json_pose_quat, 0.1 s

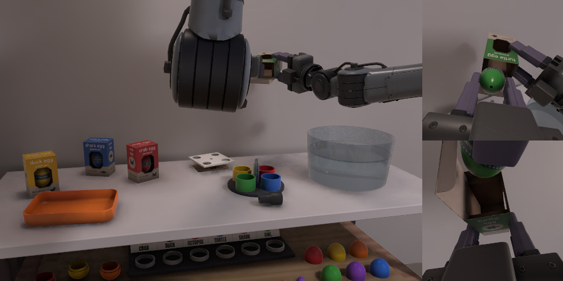R 534 -26 302, 95 27 16, -20 14 97, 48. L 470 73 296, 81 -57 -13, -57 -82 0, 40. Base. Camera -522 402 371, 95 -21 -25, -21 -98 0
{"right": {"position": [0.534, -0.026, 0.302], "rotation": [0.513, 0.342, 0.552, 0.561], "gripper": 0.048}, "left": {"position": [0.470, 0.073, 0.296], "rotation": [0.199, 0.718, -0.225, 0.628], "gripper": 0.040}, "base": [0.000, 0.000, 0.000]}

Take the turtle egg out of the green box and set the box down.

{"right": {"position": [0.518, -0.061, 0.288], "rotation": [0.511, 0.342, 0.553, 0.562], "gripper": 0.043}, "left": {"position": [0.471, 0.073, 0.298], "rotation": [0.190, 0.740, -0.232, 0.603], "gripper": 0.038}}
